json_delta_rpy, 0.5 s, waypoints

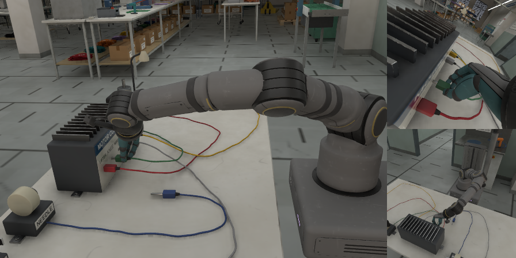R 599 -16 60, 31 -4 -95, -13 -99 0, 9, tips 12 29 104, 19 53 105, 4 50 105. Base. Camera 296 739 477, 15 -90 -40, -99 -14 -4

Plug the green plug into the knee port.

{"arm": {"position": {"x": 16.9, "y": 3.9, "z": 1.7}, "rotation": {"roll": 0.0, "pitch": -0.4, "yaw": 0.3}, "grip": 0.00, "thumb": {"thumb_x": 3.3, "thumb_y": 21.6, "thumb_z": -8.9}, "index": {"index_x": -1.2, "index_y": -14.5, "index_z": -5.7}, "middle": {"middle_x": 0.4, "middle_y": -6.4, "middle_z": -2.6}}}
